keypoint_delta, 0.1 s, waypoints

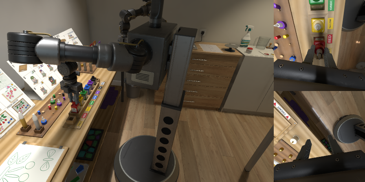R -88 494 1443, 0 100 0, 86 0 -51, 50. L -324 566 754, 0 100 0, 93 0 -37, 27. Base. Camera 668, 3 54 84, 100 -5 0

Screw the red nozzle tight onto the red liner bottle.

R500500500499499500499499500 L500500499480501491521501510 B500500500
